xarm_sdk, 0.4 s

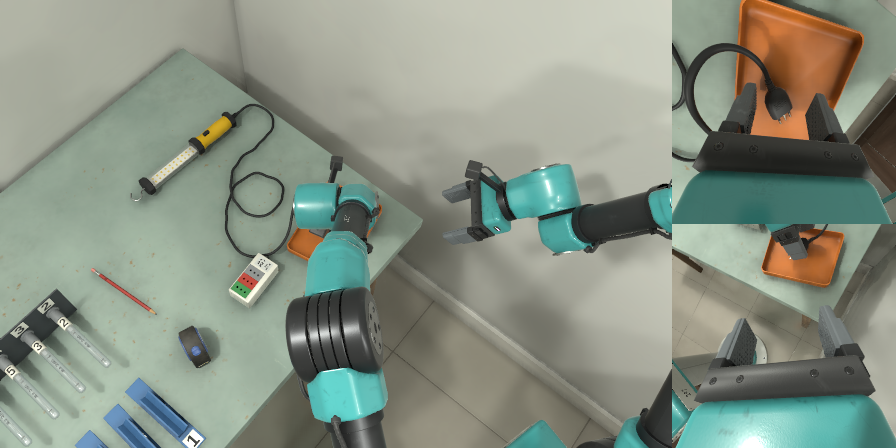R 525 -291 186, 49 60 -63, 78 -63 0, 78. L 706 -147 51, 20 -34 -92, -87 -50 0, 62. Camera 210 231 1240, 36 -28 -89, -58 -82 3
right.set_servo_cartesian([525.0, -291.3, 186.3, -179.8, -50.6, 50.8])
right.set_gripper_position(703)
left.set_servo_cartesian([706.4, -147.0, 50.9, -180.0, -23.1, -60.0])
left.set_gripper_position(562)

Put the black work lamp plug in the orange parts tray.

right.set_servo_cartesian([525.1, -291.3, 186.3, -179.8, -50.6, 50.8])
left.set_servo_cartesian([694.0, -137.1, 129.1, -180.0, -23.2, -60.0])
